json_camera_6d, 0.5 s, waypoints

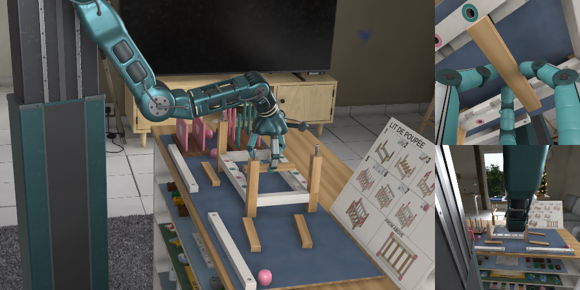R 140 54 1794, -3 95 31, -72 20 -67, 28, tips 0 -21 150, 22 13 152, -17 10 150. Base. Camera 795, 4 -93 -36
{"arm": {"position": [0.140, 0.054, 1.794], "rotation": [0.697, 0.245, -0.674, -0.717, 0.197, -0.669], "gripper": 0.028, "thumb": [0.000, -0.021, 0.150], "index": [0.022, 0.013, 0.152], "middle": [-0.017, 0.010, 0.150]}, "base": [0.000, 0.000, 0.000]}

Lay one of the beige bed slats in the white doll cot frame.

{"arm": {"position": [0.139, 0.064, 1.800], "rotation": [0.692, 0.247, -0.678, -0.721, 0.196, -0.664], "gripper": 0.013, "thumb": [0.000, -0.017, 0.149], "index": [0.011, 0.006, 0.148], "middle": [-0.010, 0.006, 0.147]}, "base": [0.000, 0.000, 0.000]}
